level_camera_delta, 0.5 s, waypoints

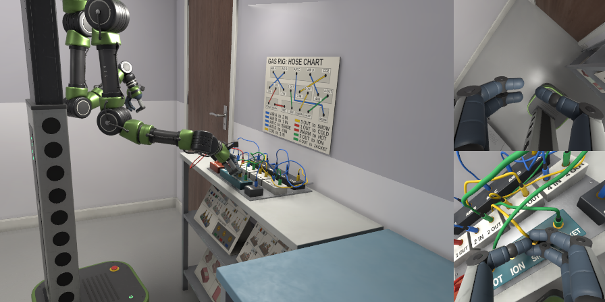R 68 427 1374, 67 72 19, -2 27 -96, 0, tips 0 -5 127, 12 8 131, -12 -1 127. L -500 277 1942, -9 94 33, 87 24 -44, 16, tips 0 17 130, 12 -16 131, -12 -16 130. Base. Camera 1334, 1 24 97, 100 -3 0

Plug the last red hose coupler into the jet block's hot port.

R500510500500500502501t500517487i500484489m500492494 L500500500500500500501t500500500i500501500m500501500 B500501500
